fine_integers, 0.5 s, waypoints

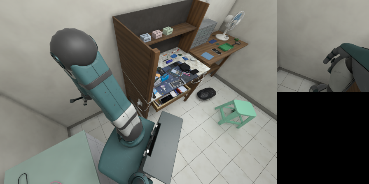R 494 -83 128, 26 29 -92, 74 -67 0, 42, tips 15 8 118, 15 87 119, 6 43 74. Base. Head -66 55. Camera -31 107 784, 23 -52 -82, -91 -41 0
49413,-8302,12766,-26788,-11904,-5331,4250,1491,751,11830,1496,8659,11937,650,4343,7440,0,0,0,-11508,9595

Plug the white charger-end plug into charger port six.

49420,-8284,12768,-26816,-11891,-5327,4235,1485,744,11828,1499,8656,11942,651,4343,7451,2240,242,2196,-11504,9595
